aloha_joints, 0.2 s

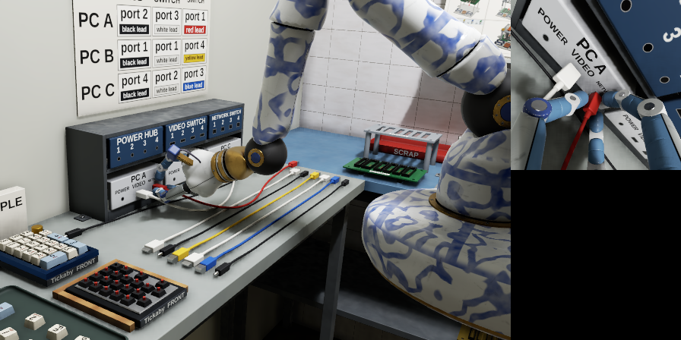R joints -23 49 -3 123 19 -56 66, 625 132 44, 90 4 -43, 21 -91 36, 20, tips 0 -19 146, 15 9 146, -15 9 146. Torso joints 511. Base. Camera -36 862 383, 50 -82 -29, -84 -54 6
[-0.396, 0.847, -0.054, 2.149, 0.326, -0.975, 1.157, 0.14, 0.000, -0.019, 0.146, 0.015, 0.009, 0.146, -0.015, 0.009, 0.146, 0.511, 0.000, 0.000, 0.000]

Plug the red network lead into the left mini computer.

[-0.401, 0.834, -0.051, 2.178, 0.331, -0.992, 1.159, 0.20, 0.000, -0.023, 0.147, 0.018, 0.010, 0.146, -0.019, 0.010, 0.147, 0.511, 0.000, 0.000, 0.000]
